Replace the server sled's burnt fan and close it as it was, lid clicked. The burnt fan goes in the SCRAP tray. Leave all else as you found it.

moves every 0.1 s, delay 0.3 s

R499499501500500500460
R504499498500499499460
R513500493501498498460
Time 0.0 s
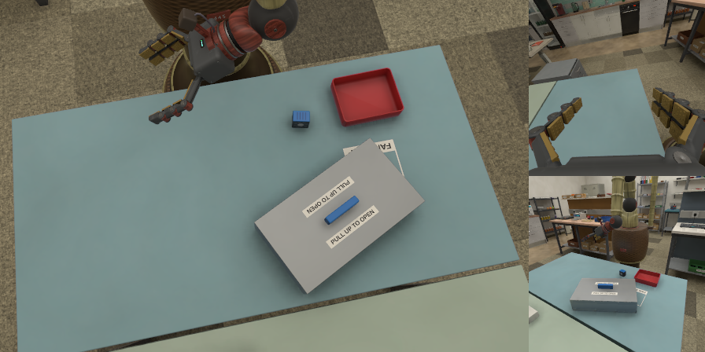C574 R449672343416550479483512598132e490541397

R526502486503496497500
R537504481504494495500
R543504477504493494460
R545504476504493493460
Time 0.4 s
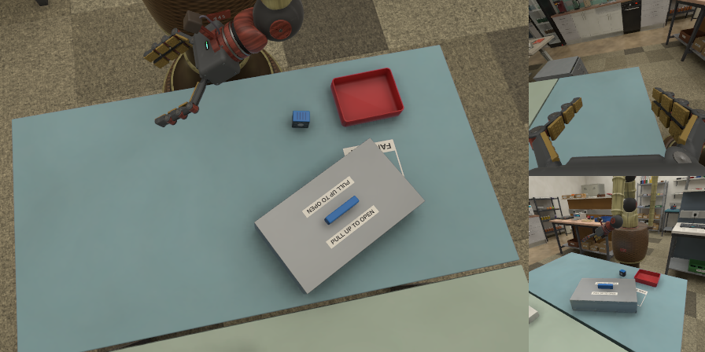C574 R453672341417551478481511598130e491541397

R546505477504493493460
R546504476504493493460
R546504476504493493460
R546505476505493493462
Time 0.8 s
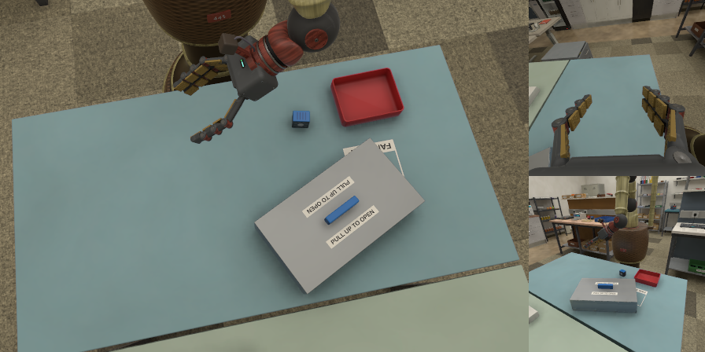C574 R472675331424559474473507596097e497542396

R546505476505492493500
R546504475504492493500
R546504476504493493500
R546504476504493493500
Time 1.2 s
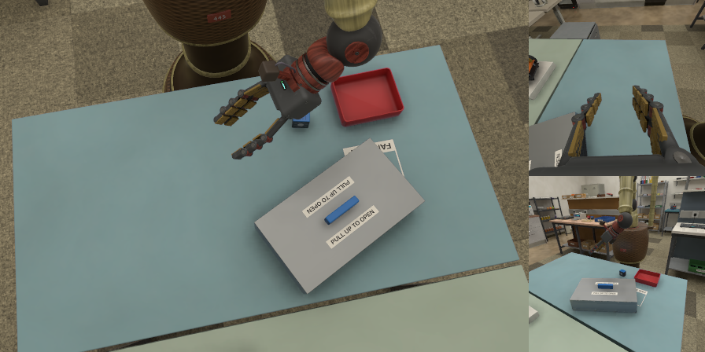C574 R492678321432568472464503593060e504545394

R546504476504493493500
R546504476504492493500
R546504476504492493500
R545504476504493493500
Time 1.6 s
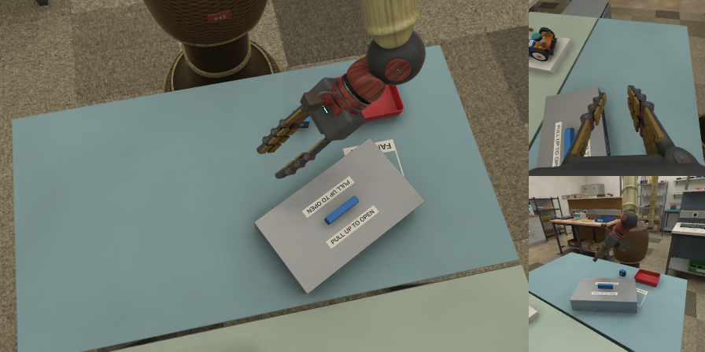C574 R513680310442576470455501589045e510549390

R543504477504493494500
R541505479504493494500
R531507484503495495500
R516510491501497497500
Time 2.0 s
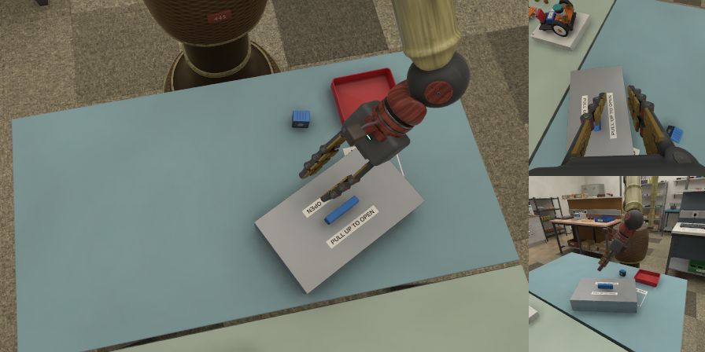C574 R533683299452582470446499584045e516556386

R505510497500498498500
hold
hold
hold
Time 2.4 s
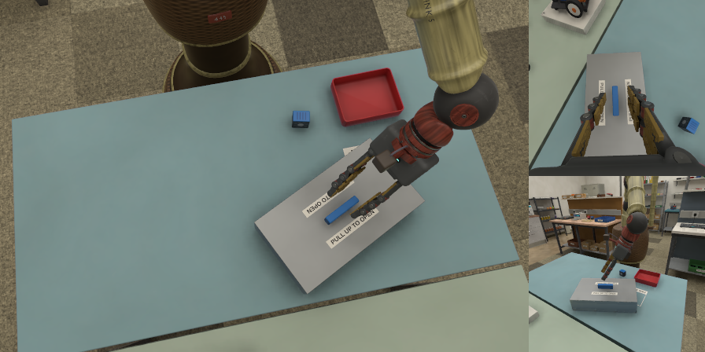C574 R545687293458586471441499581045e521563382

hold
hold
hold
hold
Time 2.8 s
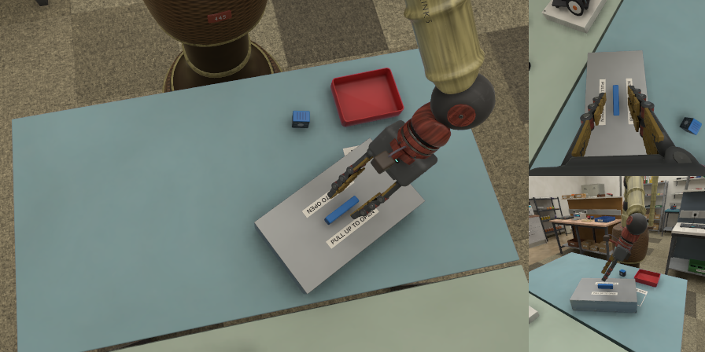C574 R545688293459586470440500580045e521564381

hold
hold
R498497502
R497496502
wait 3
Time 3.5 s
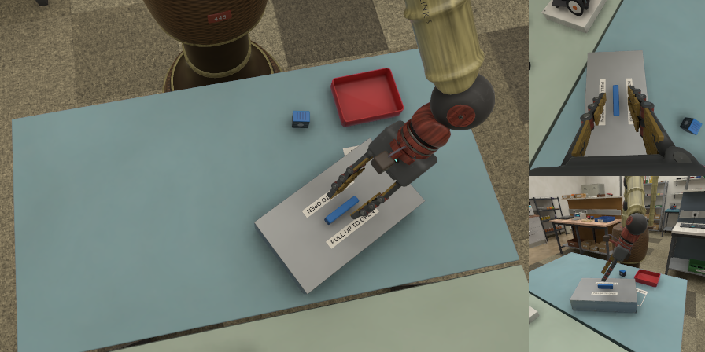C574 R545688293459586470440500580045e521564382

R500507500500501500484
R500516499
R500523499
R500522499499500500500
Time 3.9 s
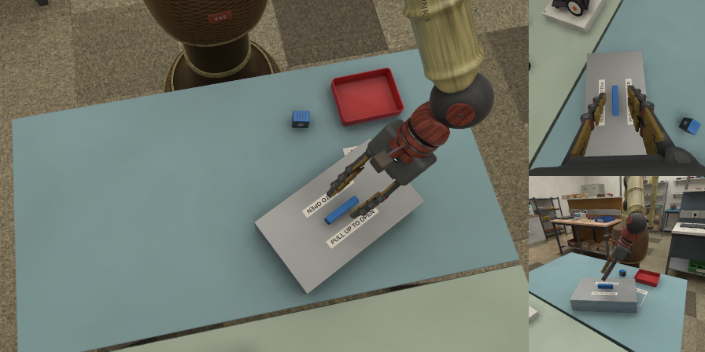C574 R544687294459586470440500580045e521563382

R499520501
R499515502
R499507501
hold
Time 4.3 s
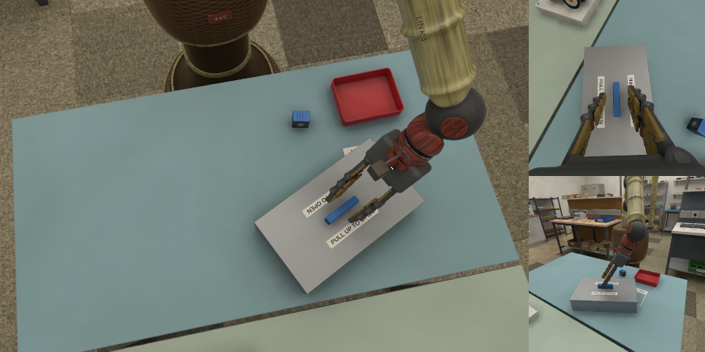C574 R545696293458586470441499581045e523570379

hold
R499498501500500499467
hold
R498498501500500500500
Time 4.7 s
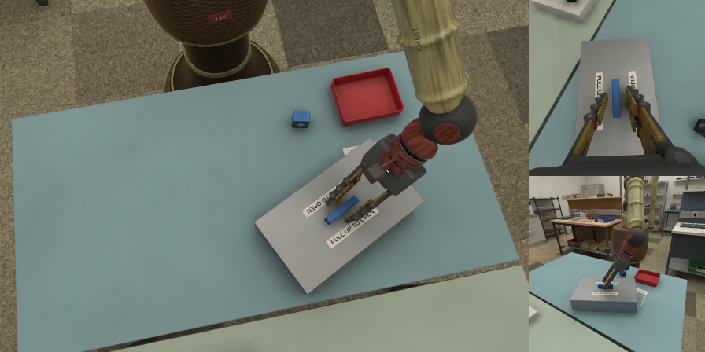C574 R545701293458586470441500581033e524573378

hold
hold
hold
hold
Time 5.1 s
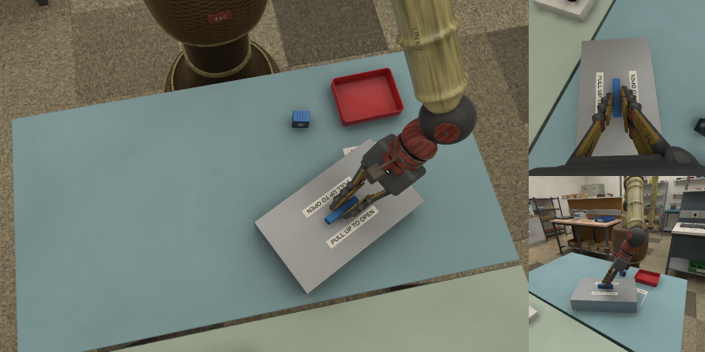C574 R545701293459586470441500581016e524572378

hold
R498486502
R495475503
R484465506
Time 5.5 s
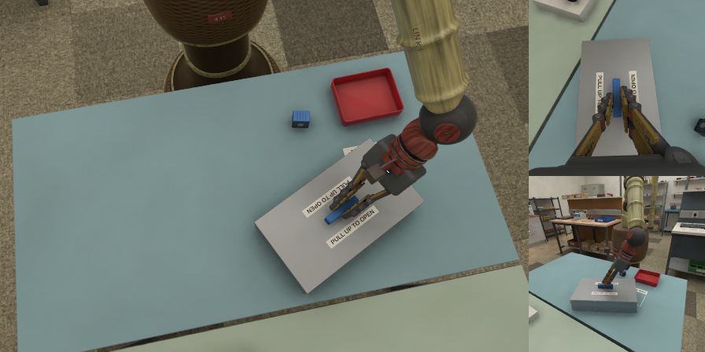C574 R545701293459586470441500581016e524572378

R470468511
R457479515
R448491518
R445498519
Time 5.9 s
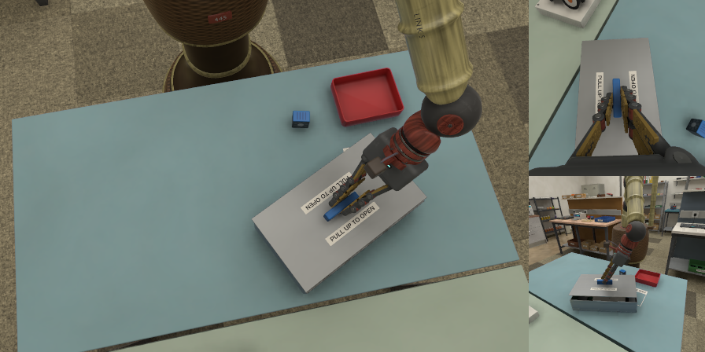C574 R543693294459586470441500581016e521566381

R445498518
R445498519
R445498520500500501500
R445497520
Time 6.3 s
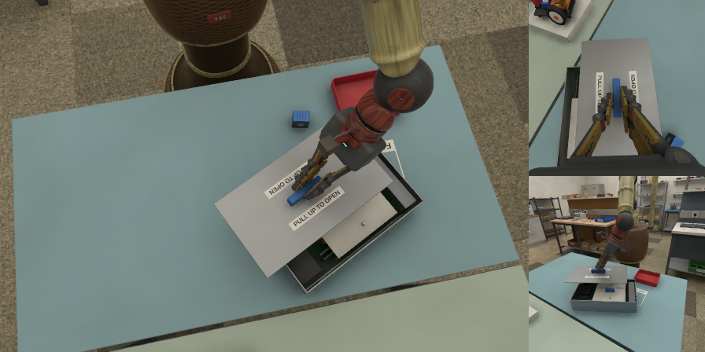C574 R523688301459586469441501581016e510553385

R446500519
R450510517501500500500
R457524515
R472539510
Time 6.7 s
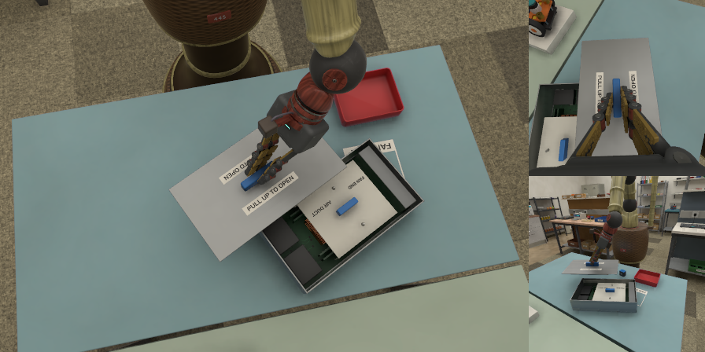C574 R499689309459586469440501580016e498545389

R487548505
R497545502
R501536501
R501524501
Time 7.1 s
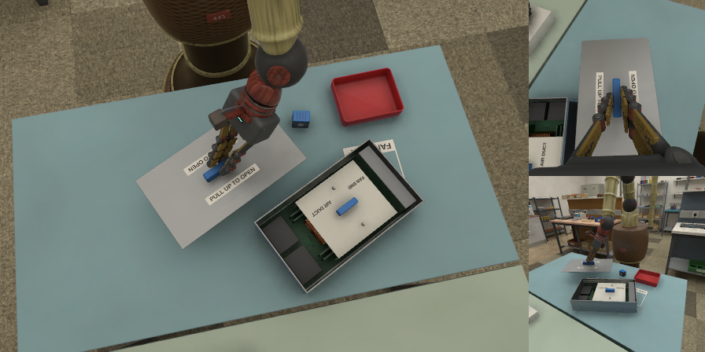C574 R482699315460587470440500580016e490548386

R500515501499500500513
R499506501
hold
hold
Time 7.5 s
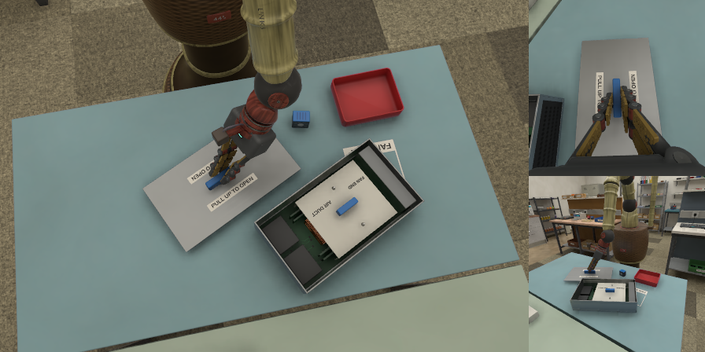C574 R481715315459586470441500580016e493561380

hold
hold
hold
hold
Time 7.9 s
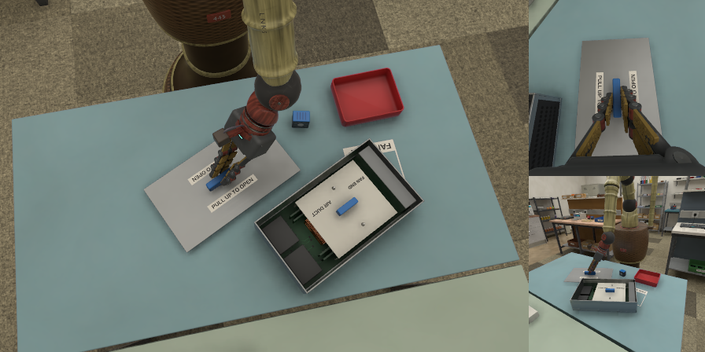C574 R481717315459586470441500580018e493563379

hold
hold
hold
hold
R499499500
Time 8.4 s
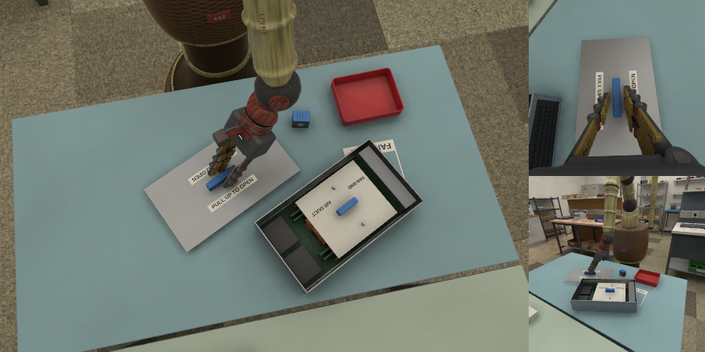C574 R481717315459586470441500580029e493563379

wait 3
R499487501500500500512
R500474501
R502459500
R505453500
R519454495501500499500
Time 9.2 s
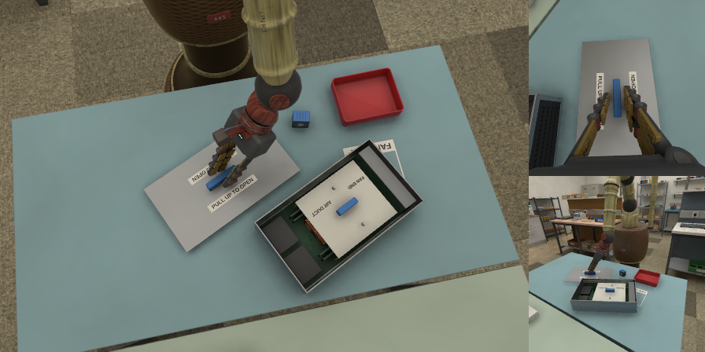C574 R481714314459586469441500580029e493562379

R533464491
R545479488502500498500
R551492486
R553497485501500498500
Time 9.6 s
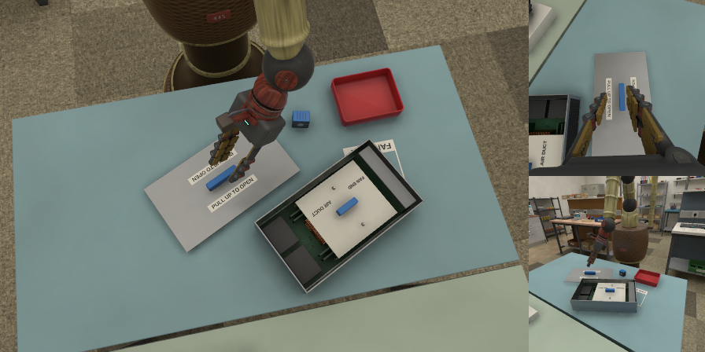C574 R487696313460586470440501580041e492549386

R553498486501501498500
R552498487501501497500
R552498487501500497500
R552498486501499497500
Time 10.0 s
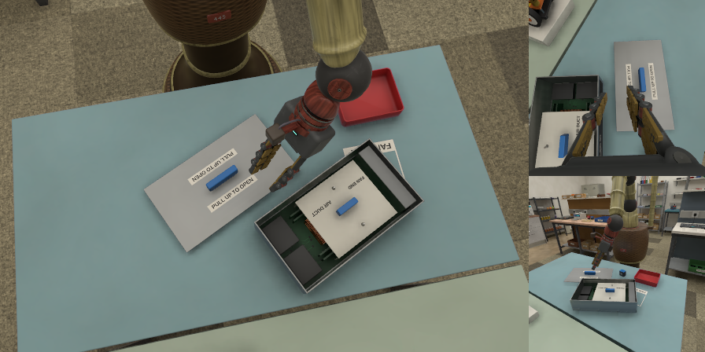C574 R509693307461588472441500580041e502550386

R552498486501500498500
R549499487501500498500
R545500488501500497500
R530505492
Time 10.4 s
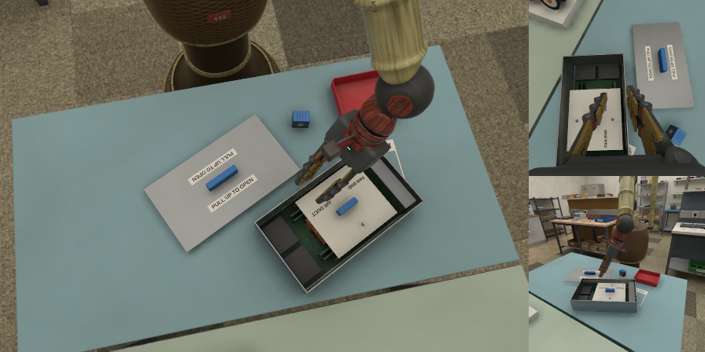C574 R532693301464589474441500581041e512556383

R514509497
R503507500
hold
hold
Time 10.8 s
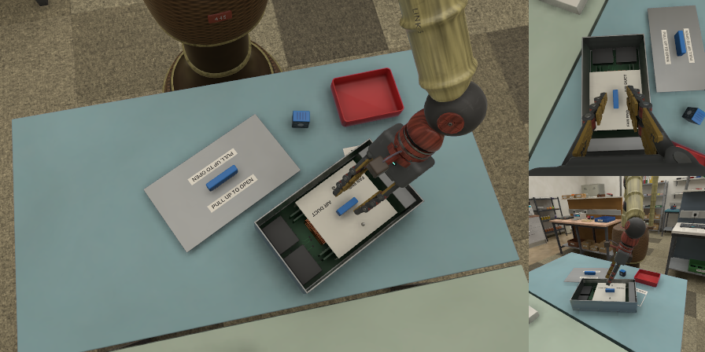C574 R549695296465591476442499581041e521566380

hold
hold
hold
hold
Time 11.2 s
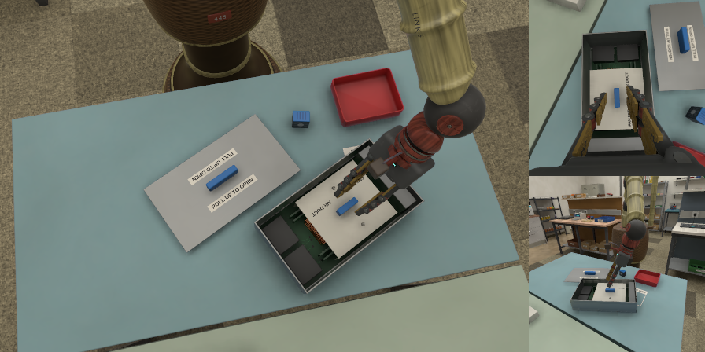C574 R549697296466591475441500581041e522567380

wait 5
R499505501501500500486
R499512500
R499518500
R499518500
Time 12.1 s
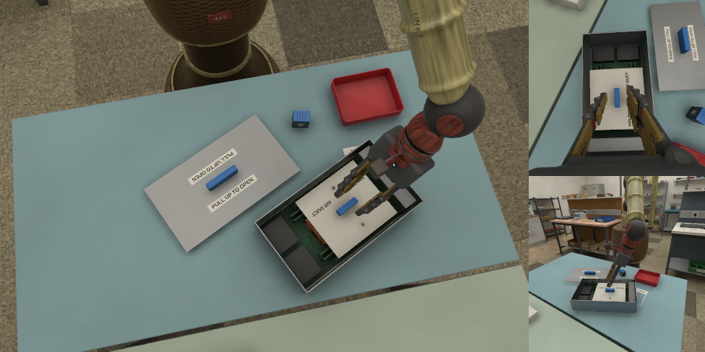C574 R549697296466591475441500581041e522567380

R499516502
R499511501
R498505501
hold
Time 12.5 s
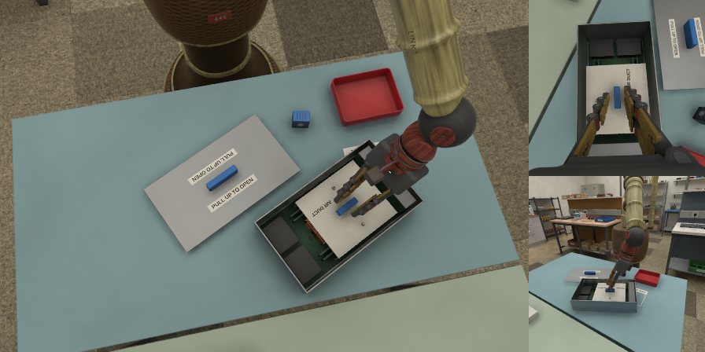C574 R550705296466591476442499581027e524573377

hold
R499498501500500500473
hold
hold
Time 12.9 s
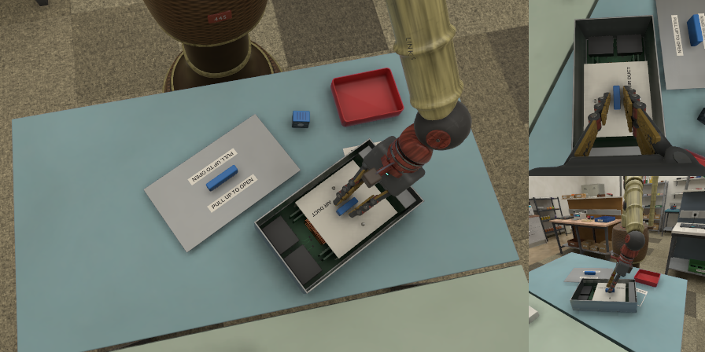C574 R549707296466591476441499581027e524575377

hold
hold
hold
hold
hold
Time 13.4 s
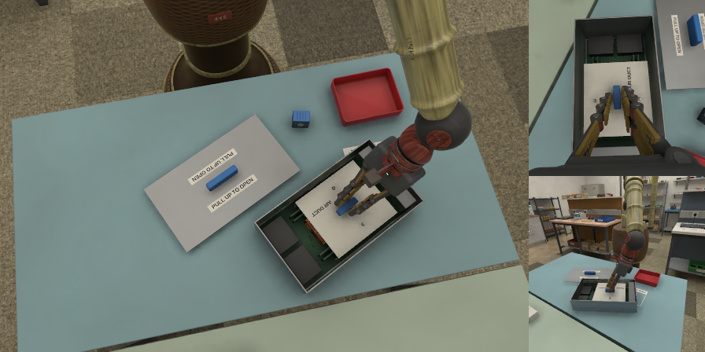C574 R550708296466591476441499581017e524575377

hold
hold
R499486501
R499473501
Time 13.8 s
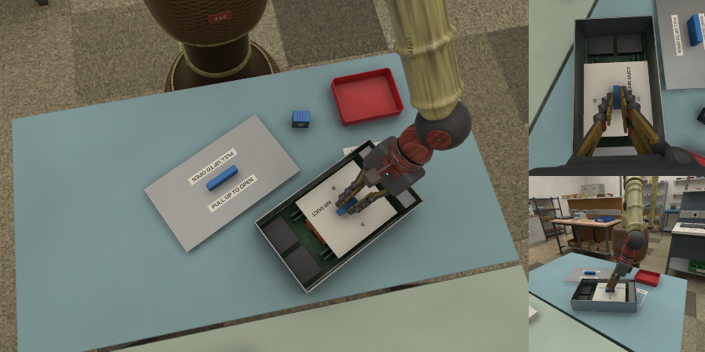C574 R550708296466591476441499581013e524575377

R499457501
R495451503500500500500
R483453505
R468464509
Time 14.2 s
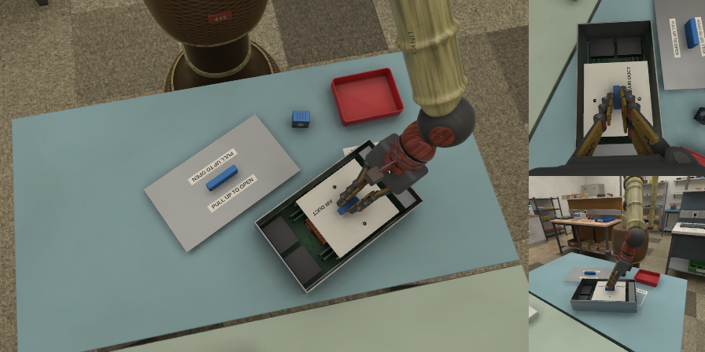C574 R550703296466591476441500581013e523571378

R454481512
R447492513
R444499515
R445498515
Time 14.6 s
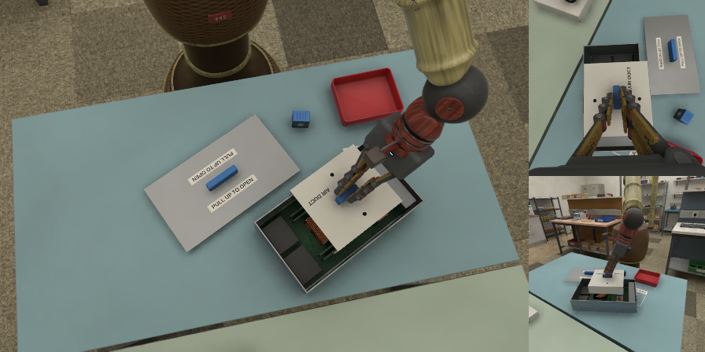C574 R543685298466591475441500581013e516557383

R445498515
R444498515
R444498515
R444499515
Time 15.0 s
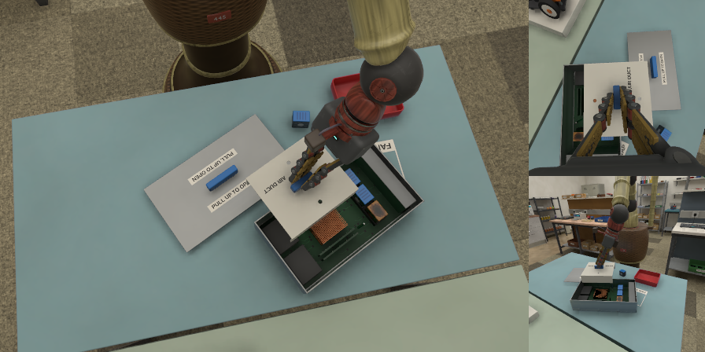C574 R521684304467591475441500581013e505547387

R445502515
R449509514500500501500
R463525511
R479540506
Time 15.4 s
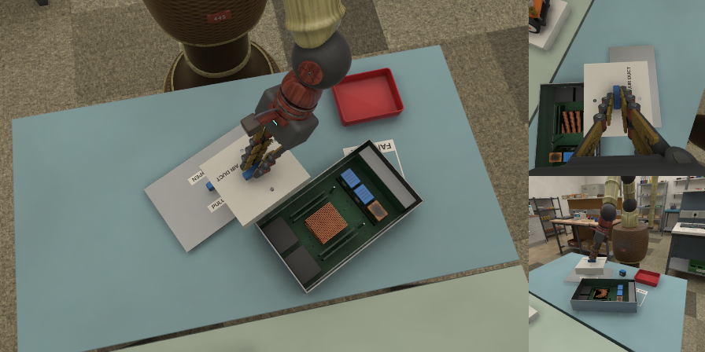C574 R497684310467591475441500581013e492540390

R491543503
R498536501
R501524501
R500514502500500500514
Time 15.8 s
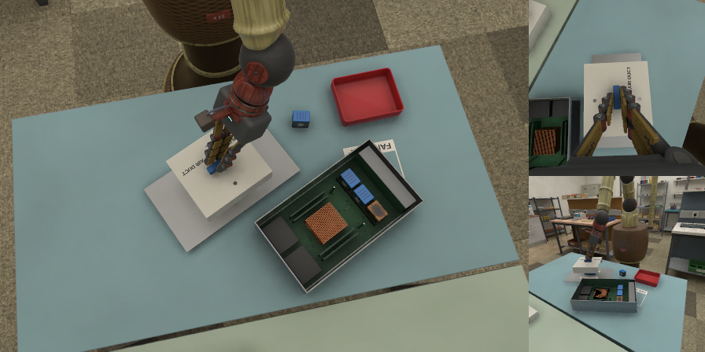C574 R481694314466591476441500581013e486543387

R500505501
hold
hold
hold
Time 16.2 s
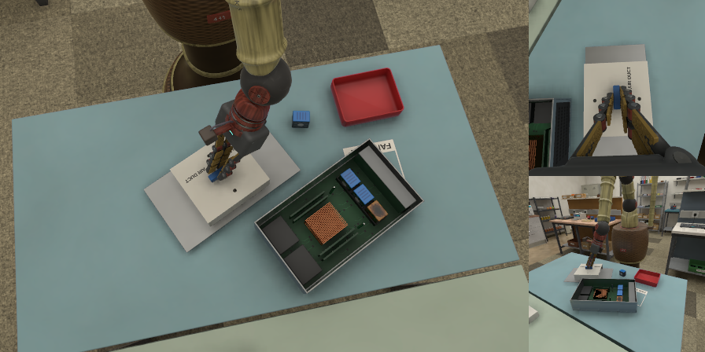C574 R481706314465591476441499581013e488552382

hold
hold
hold
R498487501500500500514
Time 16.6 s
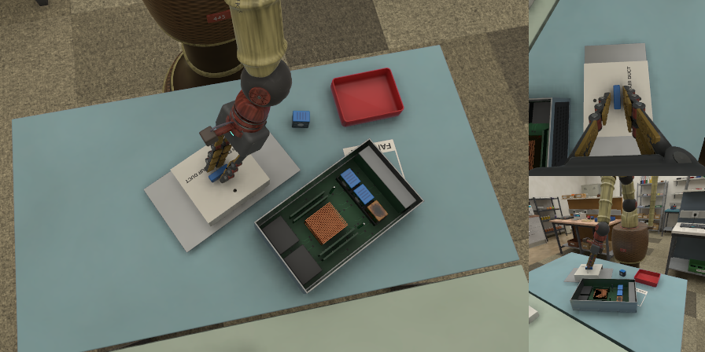C574 R481707314465591476441499581028e488552382

R500477501500500499500
R508471499499504497500
R517473497499509494500
R525483494499513492500
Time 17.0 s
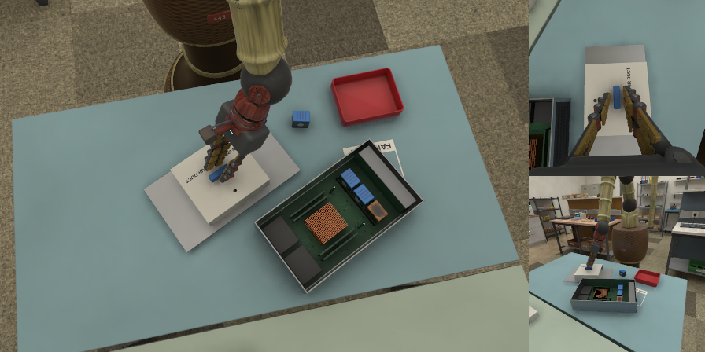C574 R481704314466591476441499581027e488551382

R529494493499516491500
R531500493499516491500
R531498493498516490500
R530498494498516490500
